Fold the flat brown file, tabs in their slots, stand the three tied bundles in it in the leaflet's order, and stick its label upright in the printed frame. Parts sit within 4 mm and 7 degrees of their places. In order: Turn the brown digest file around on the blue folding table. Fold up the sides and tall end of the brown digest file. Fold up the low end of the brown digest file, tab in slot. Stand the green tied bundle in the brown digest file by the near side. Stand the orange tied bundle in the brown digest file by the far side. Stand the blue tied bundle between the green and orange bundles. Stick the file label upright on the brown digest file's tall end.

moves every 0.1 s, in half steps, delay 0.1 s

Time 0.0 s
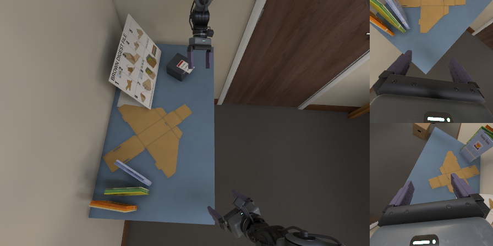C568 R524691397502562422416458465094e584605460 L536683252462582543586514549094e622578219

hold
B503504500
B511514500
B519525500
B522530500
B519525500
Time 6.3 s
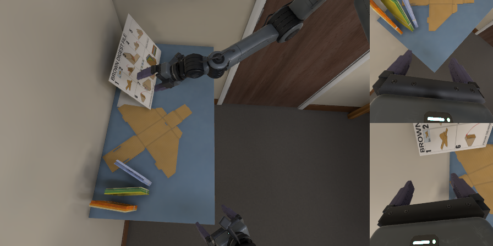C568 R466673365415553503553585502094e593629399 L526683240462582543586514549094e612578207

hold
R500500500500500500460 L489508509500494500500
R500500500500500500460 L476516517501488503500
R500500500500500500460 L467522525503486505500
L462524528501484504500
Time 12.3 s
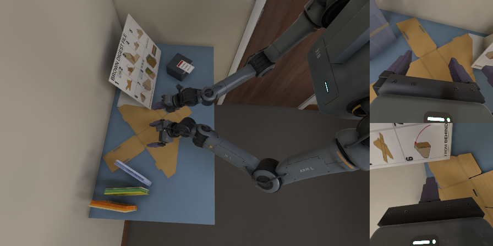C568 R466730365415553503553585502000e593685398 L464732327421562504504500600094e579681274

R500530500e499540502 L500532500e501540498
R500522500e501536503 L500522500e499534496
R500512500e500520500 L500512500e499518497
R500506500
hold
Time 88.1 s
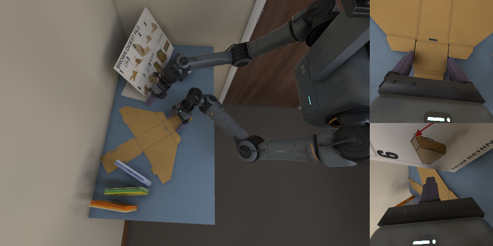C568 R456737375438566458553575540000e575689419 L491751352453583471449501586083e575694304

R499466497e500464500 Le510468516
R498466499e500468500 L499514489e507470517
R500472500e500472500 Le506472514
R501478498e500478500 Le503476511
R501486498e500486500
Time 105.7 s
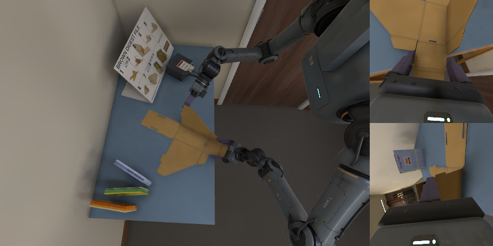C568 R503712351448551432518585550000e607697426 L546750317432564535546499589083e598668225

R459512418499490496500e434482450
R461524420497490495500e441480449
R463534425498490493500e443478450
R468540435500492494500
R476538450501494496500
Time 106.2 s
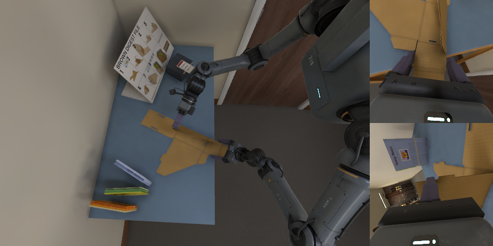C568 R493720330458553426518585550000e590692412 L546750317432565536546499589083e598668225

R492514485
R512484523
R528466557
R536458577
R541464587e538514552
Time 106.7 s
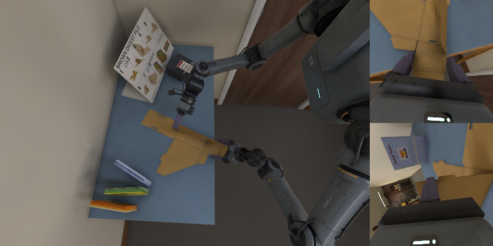C568 R496715337459553426518584551000e592693418 L546750317432565536546499589083e598668225

R543476589 L500500500500502500510
R538490592 L500500500500500500509
R529500600 L500498500498500499511
R510510600e523496554
R490520596e507490544 L500498500
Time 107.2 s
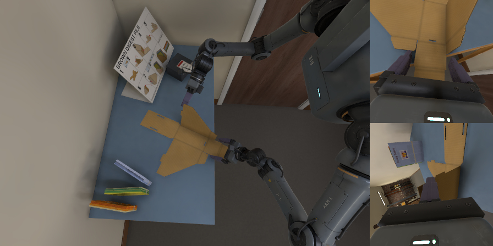C568 R505713364459554426518584551000e602694434 L547750317433565535547500588093e598668225

R468534580e486484531 L503496499
R448546559501502498500 L505492497
R435554513501508496500 L506478494
R431560472503512497500 L508464488
R432564451504516495500 L511460485
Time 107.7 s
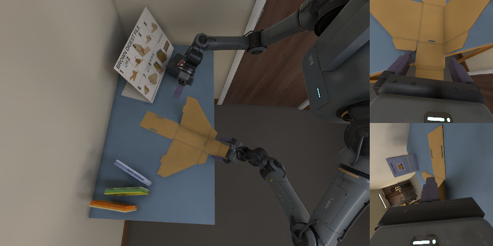C568 R491726373457555428522583551000e594690434 L548745316433565536547500588094e599665222

R434564450506518494500 L505464483
R444562446506520494500 L471470472502500501500
R456562442506520494500 L434476456504502499500
R467554445504516495500 L415480443
R477542459503512497500 L413482443503502499500
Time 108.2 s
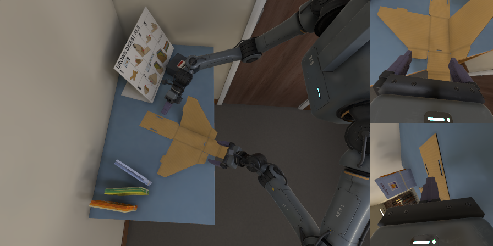C568 R476744358449560439536580549000e583687419 L535737304433564537547498588094e599653215

R486534477503510497500 L412488453503504499500
R492530485 L410492461503504497500e476470496
R495522490 L404498465503502497500e467484506
R496514494500502500500 L402506473503502499500
R501512498 L401512481503502499500
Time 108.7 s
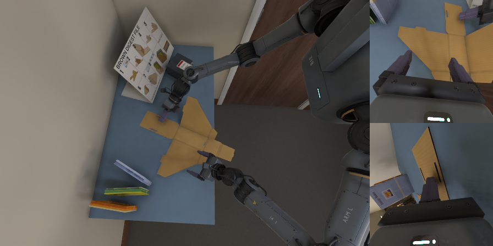C568 R474750355448562441538579548000e580685414 L511736295435564541550495587094e592648215

R503510499 L401516487503502497500
L401518489
L402518490503502499500
L415518491
L430514494
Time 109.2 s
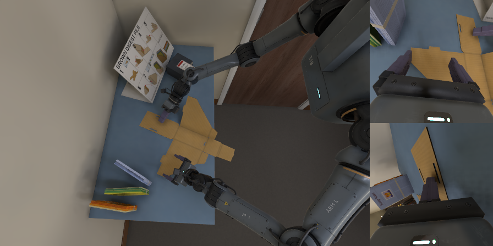C568 R474751354447561441538579548000e580685413 L484741292437564544551492586094e579653226

L463508499
hold
R503508499
hold
hold
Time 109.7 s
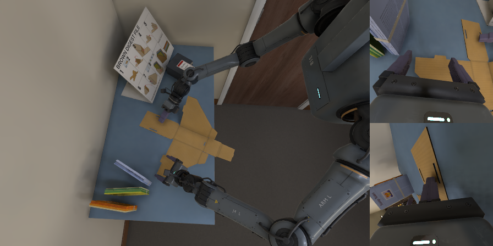C568 R474751354447561441538579548000e580685413 L479742292437565543551492586094e576654228

L501514498500498500500
L503526497501496498500
L505532497501496498500
L503530497500494500500
L504522499
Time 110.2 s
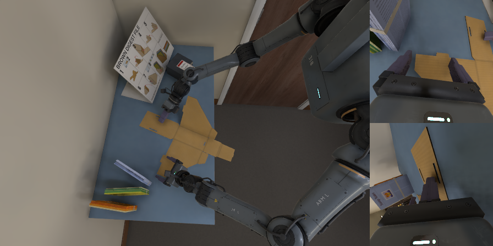C568 R474751354447561441538579548000e580685413 L480749292436565541548492588094e576658231

L504510501
L504504506
L507502511
L508502515500500500500
L508500515
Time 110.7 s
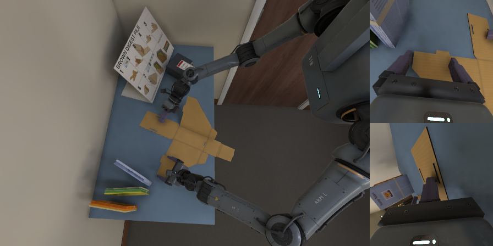C568 R474751354447561441538579548000e580685413 L481749294435565540547493588094e577659231

L507494511
L503484509
L501474509
L501464511
L502456513
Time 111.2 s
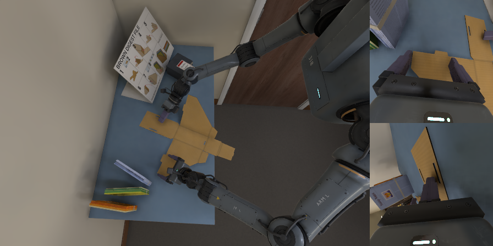C568 R474751355447561441538579548000e580685413 L482744294435565539546493588094e577657229

L503446516e499470483
L506440521
L507436525
L511438531
L512440533
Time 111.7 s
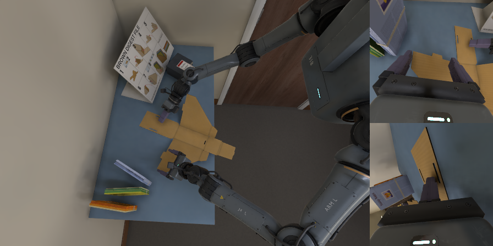C568 R474751355447561441538579548000e580685413 L483729298435565539546493588094e578649224

L512448533
L513456531
L511470525
L507486517
L507518498508500496500
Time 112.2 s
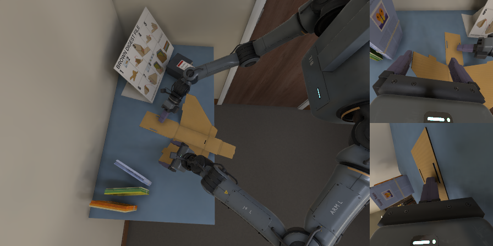C568 R474751355447561441538579548000e580685413 L486719304435565540547493588094e578646223

L506548481513500494500
L507564471514502494500
L507564471514502494500
L509566473515502492500
L505564472515500492500
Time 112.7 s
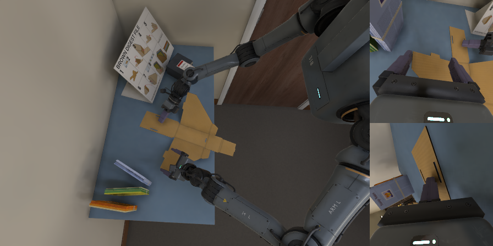C568 R473751354447561441538579548000e580685413 L486734297439563547546480586094e581651223

L504564468513500492500
L505560464511500493500
L503536478508500496500
L502512492
hold
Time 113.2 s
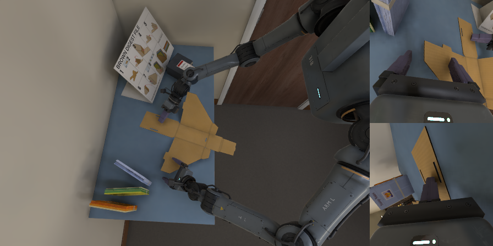C568 R474751354447561441538579548000e580685413 L487746290442562553545470584094e581656226

hold
hold
R504512499 L531500521500502500500
R504514499 L556500541500504500500
L554496540498506499500
L538484533497506501500
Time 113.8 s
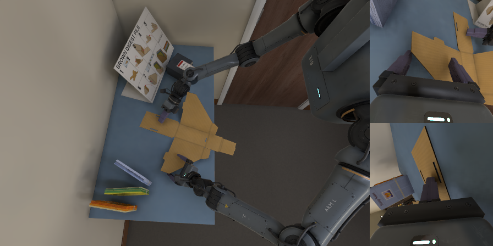C568 R473751354447561441538579548000e580685413 L496745297443562554547471583094e584656224

L524460522497508501500e503474484
L519438519500510500500
L517424531500508500500
L528426549498508499500
L536432564498508499500
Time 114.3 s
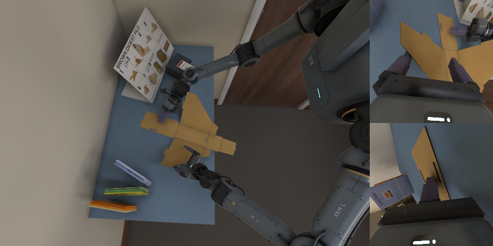C568 R473751354447561441538579548000e580685413 L502729306447563557553472580094e586648219

L541440570500506500500
L539450574500504500500
L538458579500504500500
L536468585
L536478589498502499500e462518532
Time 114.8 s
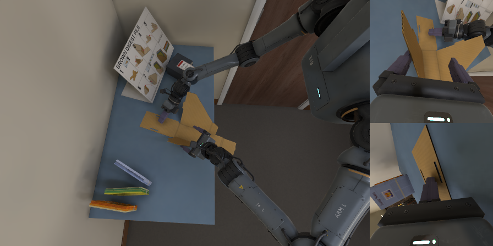C568 R473751354447560440537580548000e579684413 L512715326449563558556473578094e582648221

L534490591e457524541
L533500588499500497500e459532548
L531512581e465536550
L529520574e471536550
L525526565
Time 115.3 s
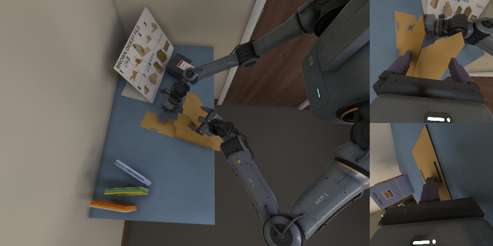C568 R473751354447560440537580548000e580685413 L521716349450565557556474579094e572657234

L521526553
L518526542
L514524530498500499500
L504516520492492504500
L497512510486482510500
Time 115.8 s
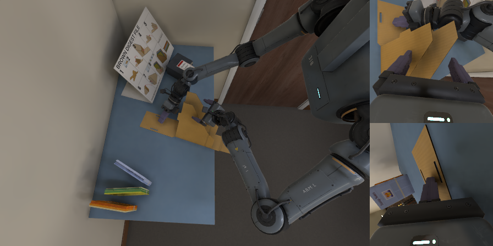C568 R473751354447560440537580548000e580685413 L524722360447565554554477581094e569664244

L496510507484478512500
L496510505482478509500
L494508504481478507500
L493508502481480507492
L492502493484486503500
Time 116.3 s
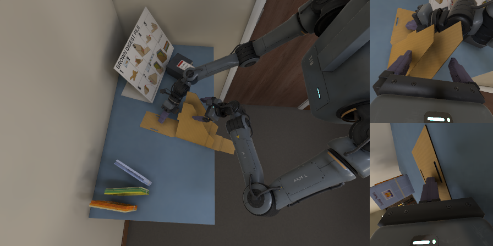C568 R473751354447560440537580548000e580685413 L522725361433568531538496592094e565669256

L488492477490490499476
L480480452496496494500
L472468430496500492473
L474468431495500490500
L477478440494500486490
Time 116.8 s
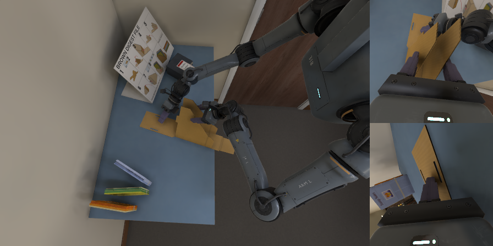C568 R473751354447561441538580548000e580685413 L516718346437574523534500594054e576676249

L480482450495500484500
L484484453493498481500
L490490465494498486500
L497498484
hold
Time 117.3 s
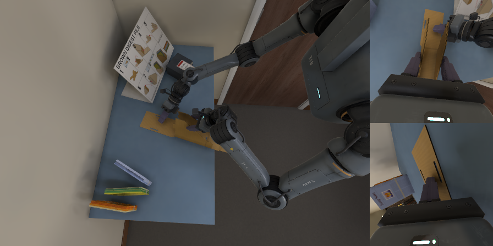C568 R473751354447561441537580548000e580685413 L513715337445581520534500594051e584687260

L499502502500500500497
L501502503500500500506
L502500501
hold
hold
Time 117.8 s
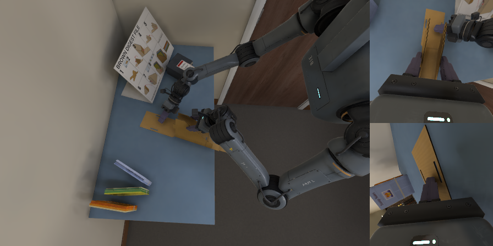C568 R473751354447561441538580548000e580685413 L512715337445581520534500594048e584687260

L497504501501500498500
L492512504499500496500
L487518506498500493500
L483522507498500493506
L483520507
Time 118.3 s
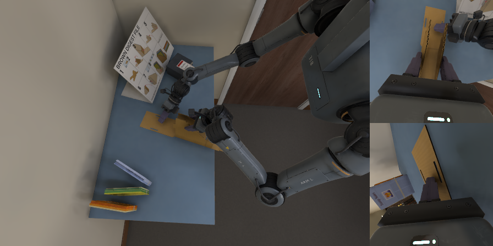C568 R473751354447561441538580548000e580685413 L509718338448584519534500594048e582687263

L484518505500500500517
L483516507501500504500
L481516507503500511512e501486463
L481514507507500517500
L484512505508500520511
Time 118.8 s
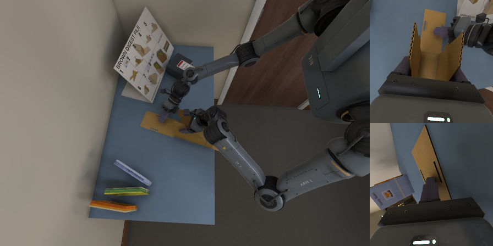C568 R473751354447561441537580548000e580685413 L504723341443579521534500594076e581683256

L486508506507500519500
L489506503505500516500
L494504500505500510500
L498502499503500505500
hold
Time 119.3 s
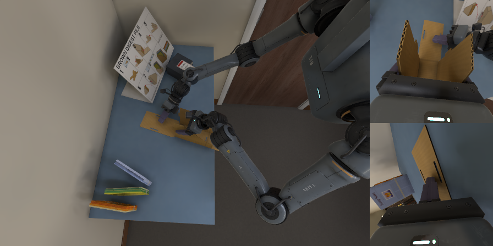C568 R473751354447561441538579548000e580685413 L501724341434571524533500594088e579677249

hold
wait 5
R508494515503502499500 L504500501
R513476531500504500500 L505500504
R518472543497504501500e539524529 L504498506500498500500
R520478548497504503500e543524529 L501490504
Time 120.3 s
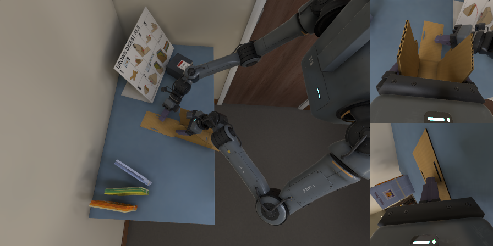C568 R476747360446560442538580546000e585689418 L502724342434571523533500594088e579678249

R525488552496506505500 L498474499
R530494556494506504500 L501462498
R528498549495506503500 L503456499500502500500
R517500537496506505500 L501452498500504500500
R502502520496506505500 L501458492498506499500
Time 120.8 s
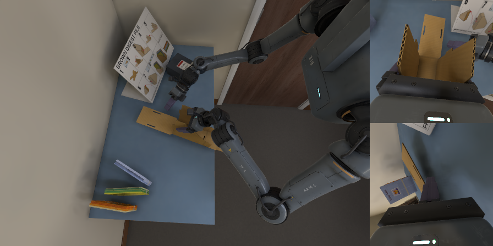C568 R483745373441556443538583542000e598694426 L502715342434571524534500594088e579678250

R489506509496506505500 L502470492498508499500
R476510509494506504500 L504484493501508498500
R469514513 L504494493501508498500
R469514513497504503500 L504500493500508500500
R472512510 L504500495500508500500
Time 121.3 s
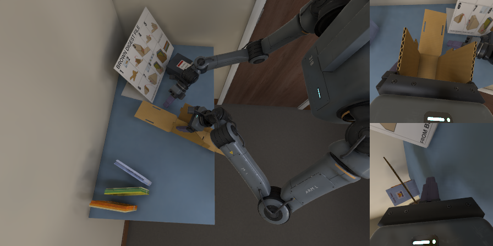C568 R477747376436552443537586537000e594692425 L503709340436571529541500591088e580678248

R483510501499502502500
R484504491499502502500 L501500498500502500500
R481504469
R475502448
R475500446
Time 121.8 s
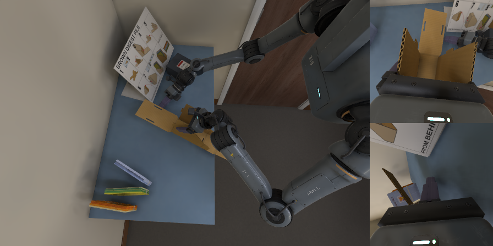C568 R472749373434550444536587535000e587689420 L504709339437571531544500590088e581678247

R480500458 L500502500
R490500480 L501512503e509506499
L499524502
R502500501 L502538501
L501548498
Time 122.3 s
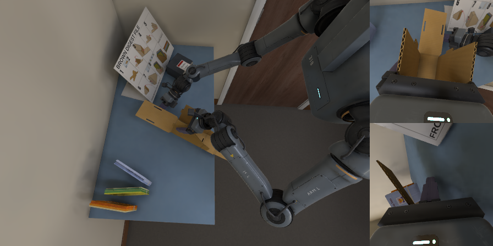C568 R468749365434550444536586535000e583687416 L503713339437571531544500590088e582678247

L501550496
L503548499
L506542500
L507536498
L508530496
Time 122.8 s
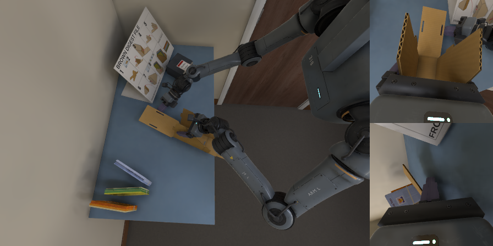C568 R468749365434550444536586535000e583687416 L504726339437571531544500590088e584679245

L508522494
R500498500 L505512497
hold
hold
hold
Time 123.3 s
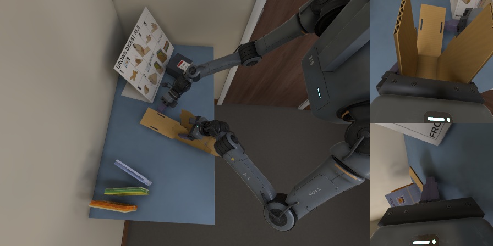C568 R468749365434550444536586535000e584687416 L505730338437571530544500590088e585679244

hold
L498502499
L498504499500498500500
R496492499500498500500 L496506499500496500500
R494482500500496500500 L496506499
R491474501500494500500 L496506499500498500500
R494470498500490500500 L498506499
R501462496500486500500e491492510 L499506502
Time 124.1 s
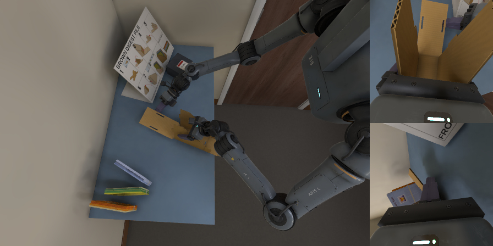C568 R467744365437550441534587537000e581685418 L505730338436571529541501591088e585679245

R508454496500484500500e494494513
R515450492500480500500e493492517
R520448490500478500500 L497506501
R523450488500478500500
R523454486500476500500
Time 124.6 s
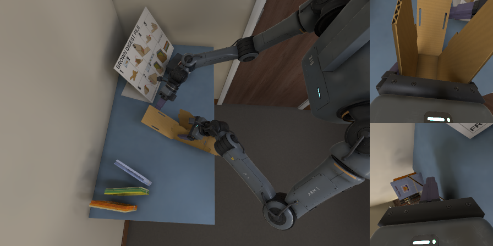C568 R470732363447550432527586542000e580684422 L504731338436571528541501591088e585679245

R526456485498476499500 L500506500503498499500
R528458484498478499500
R533462483500478500500 L500508500
R538464481501478498500
R543466478501478498500
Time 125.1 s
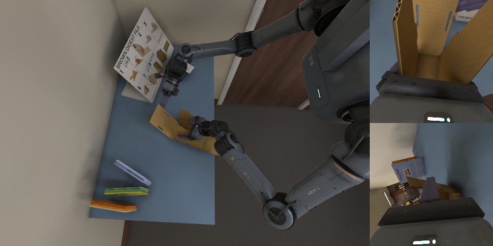C568 R478720359463550422518586547000e576680425 L504731338435571528540500592088e585679245

R545470477498478499500
R540476481498482499500
R532482485500486500500
R518490491
hold
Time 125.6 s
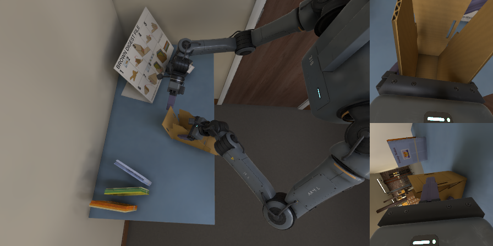C568 R489713353476550417510586549000e576680426 L504731338435571528540500592088e585679245

R502500501
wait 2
R500500500 L498506499
L497506497
L496506494
L496506492
